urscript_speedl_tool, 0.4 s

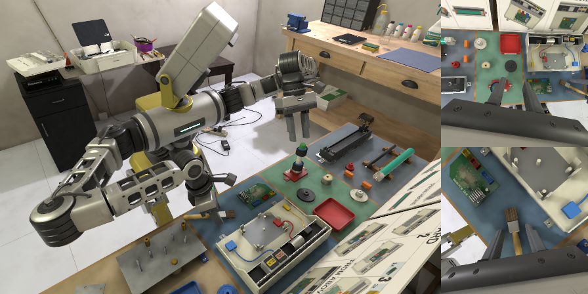R -1 637 496, 34 94 5, 14 0 -99, 46. L 238 465 646, 18 88 -43, -92 0 -39, 36. Base. Camera 1503, 1 62 78, 100 -1 0

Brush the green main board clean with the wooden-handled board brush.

speedl(in_tool([0.000, 0.000, 0.000, 0.00, 0.00, 0.00]), a=5) # right
rq_move(232) # right
speedl(in_tool([0.000, 0.000, 0.000, 0.00, 0.00, 0.00]), a=5) # left
rq_move(172) # left
set_base([0.000, 0.000, 0.000])
